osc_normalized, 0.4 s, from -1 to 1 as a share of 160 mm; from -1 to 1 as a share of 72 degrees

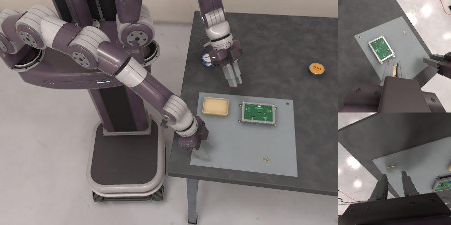R 318 390 40, 12 42 -90, -96 27 0, 37. L 134 493 154, 52 32 -79, 63 -77 10, 12. Camera 809 336 999, -55 -6 -83, 0 100 -6

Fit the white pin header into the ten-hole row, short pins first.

[0.001, -0.001, -0.018, -0.001, 0.000, 0.002, 0.28, 0.000, 0.000, 0.000, 0.000, 0.000, 0.000, 0.74]
